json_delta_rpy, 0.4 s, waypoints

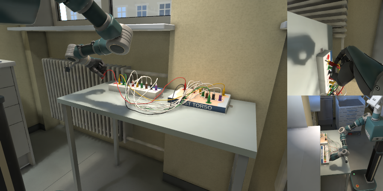R 514 42 100, 37 -61 -71, 87 48 4, 1, tips 18 35 106, 19 57 108, 7 45 63, -10 44 55, -22 42 51. Base. Camera -282 -678 338, 82 47 -32, 50 -87 1

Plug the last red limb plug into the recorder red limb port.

{"arm": {"position": {"x": 75.3, "y": -17.7, "z": -4.0}, "rotation": {"roll": -18.9, "pitch": -8.8, "yaw": 11.5}, "grip": 0.00, "thumb": {"thumb_x": 1.6, "thumb_y": 16.0, "thumb_z": -9.5}, "index": {"index_x": 3.4, "index_y": -15.1, "index_z": -10.6}, "middle": {"middle_x": 0.0, "middle_y": 0.0, "middle_z": -0.6}, "ring": {"ring_x": -0.1, "ring_y": -0.6, "ring_z": 0.0}, "little": {"little_x": 0.3, "little_y": 0.0, "little_z": 0.2}}}
